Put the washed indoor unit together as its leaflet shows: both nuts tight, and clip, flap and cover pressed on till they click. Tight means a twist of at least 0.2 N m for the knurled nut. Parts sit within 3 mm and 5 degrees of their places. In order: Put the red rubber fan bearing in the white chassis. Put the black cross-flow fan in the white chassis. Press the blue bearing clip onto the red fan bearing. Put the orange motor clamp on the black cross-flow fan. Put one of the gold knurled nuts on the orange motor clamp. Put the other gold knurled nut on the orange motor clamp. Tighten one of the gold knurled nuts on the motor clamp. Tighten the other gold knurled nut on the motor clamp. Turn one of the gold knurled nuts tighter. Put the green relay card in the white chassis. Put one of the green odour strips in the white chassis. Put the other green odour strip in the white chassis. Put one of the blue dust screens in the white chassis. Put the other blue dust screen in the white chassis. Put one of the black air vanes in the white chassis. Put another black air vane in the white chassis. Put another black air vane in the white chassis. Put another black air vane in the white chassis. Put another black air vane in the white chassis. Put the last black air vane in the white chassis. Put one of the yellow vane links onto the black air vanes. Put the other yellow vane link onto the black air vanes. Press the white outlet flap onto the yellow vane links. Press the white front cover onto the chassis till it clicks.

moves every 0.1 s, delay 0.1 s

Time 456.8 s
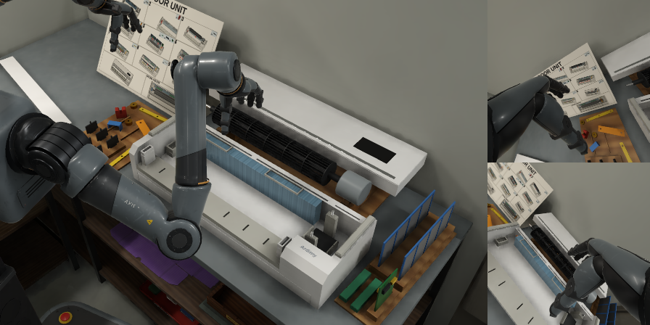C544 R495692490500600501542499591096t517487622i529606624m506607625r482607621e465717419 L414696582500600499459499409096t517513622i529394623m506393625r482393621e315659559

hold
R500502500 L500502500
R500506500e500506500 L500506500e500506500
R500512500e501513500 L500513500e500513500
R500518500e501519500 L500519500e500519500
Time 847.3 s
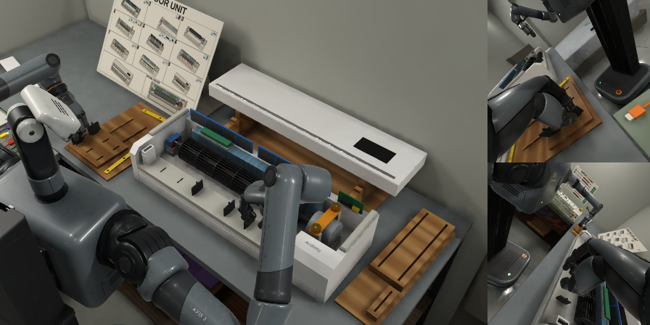C544 R507733442495600506421492560015t516531623i525563625m506562624r487540567e503733358 L363777567509599492429512569003t517463624i524444625m506445625r487460566e304718515

Lt500496499i500502499m500502499
Lt501486495i500506498m500505497r500500498
L500501500t503477490i499510495m500509494r500500497
L500494500t503475489i499512495m500511494
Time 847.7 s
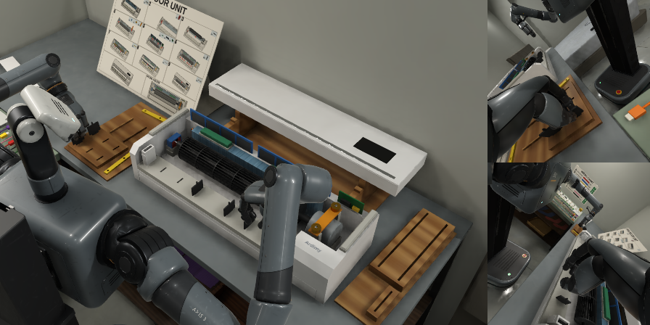C544 R507733442495600506421492560015t516531623i525563625m506562624r487540567e503733358 L363777567509599492429512569000t517461623i524445625m506446625r487459565e304718515

Re500501500 L500482499t503476489i499513494m500513493r500500497e499488500
L502468498r500500497
L504457497
L514459491500500501500r500500497
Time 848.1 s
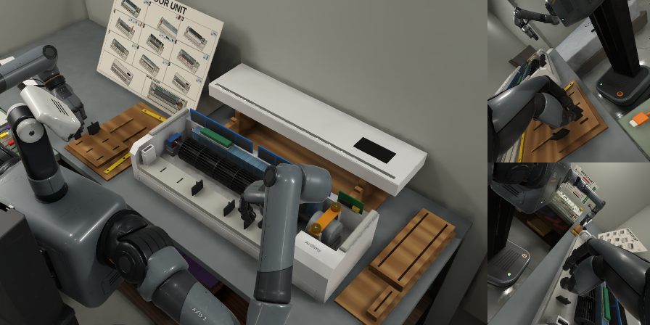C544 R507733442495600506421492560015t516531623i525563625m506562624r487540567e503733358 L364767567509599492429512569000t517460623i524445624m506446624r487459562e303714515

L529470482
L540479475
L544484473501499500500m500512494r500499498
L545486472501499500500e504497504
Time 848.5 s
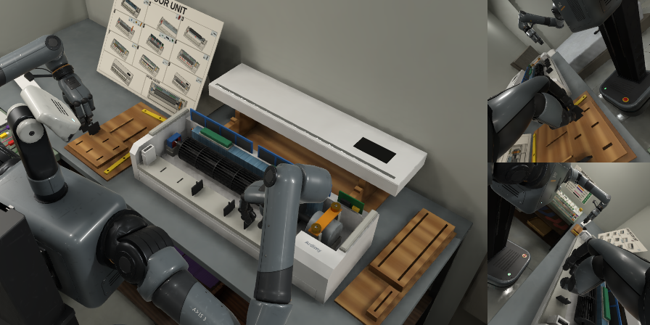C544 R507733442495600506421492560015t516531623i525563625m506562624r487540567e503733358 L377754559508599493429511569000t517460623i524445624m506446624r487459559e303709515

L544487472
L544487472500500500500r500499498
L545488472
L545488472500499500500
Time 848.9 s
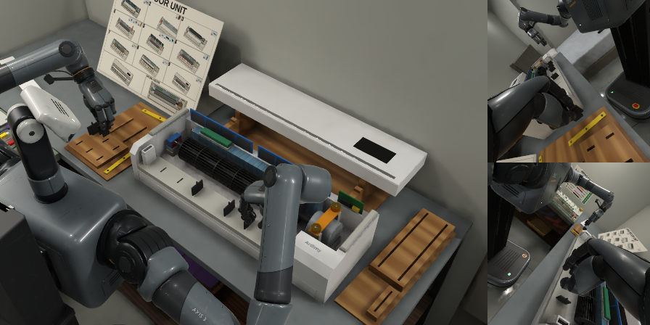C544 R507733442495600506421493560015t516531623i525563625m506562624r487540567e503733358 L397748546507600494428509569000t517460623i524445624m506446624r487458557e306710518

L545487473e522508518
L545487473
L545487472501499500500
L544487472
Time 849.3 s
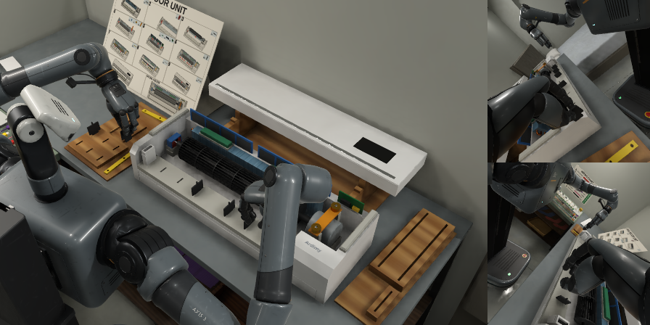C544 R507733442495600506421493560015t516531623i525563625m506562624r487540567e503733358 L417743534506600494428508568000t517460623i524445624m506446624r486458556e316715526

L544487473
L545487473
L545487472501500500500e540496516
L545492473e543497513
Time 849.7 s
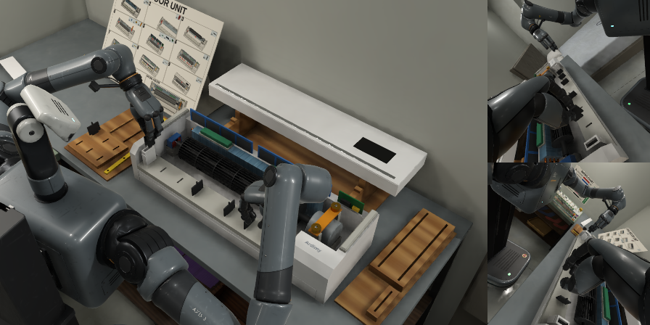C544 R507733442495600506421493560015t516531623i525563625m506562624r487540567e503733358 L436737522505600495427507568000t517460623i524445624m506446624r486458556e332718535

L543503474501499500500e539502510
L534520480e528508505
L518539490e510516500
L506547497
